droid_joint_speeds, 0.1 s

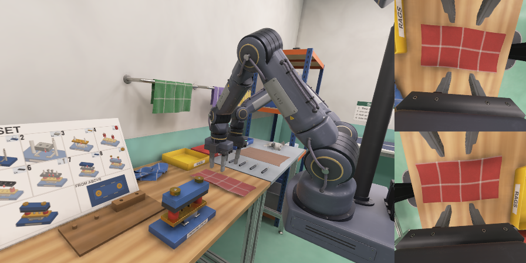R joints -6 48 25 98 -41 52 -37, 450 -14 92, -1 11 -99, 100 2 -1, 42. L joints -2 37 12 106 -30 45 -54, 448 113 92, 0 -11 -99, -100 -2 0, 42. Torso joints 513. Base. Camera 45 832 406, 58 -79 -20, -79 -60 9

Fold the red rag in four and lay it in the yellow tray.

[-0.03, 0.13, -0.08, 0.00, -0.08, -0.13, 0.06, 0.62, -0.05, 0.14, -0.05, -0.01, -0.06, -0.12, 0.08, 0.62, 0.000, 0.000, 0.000, 0.00]
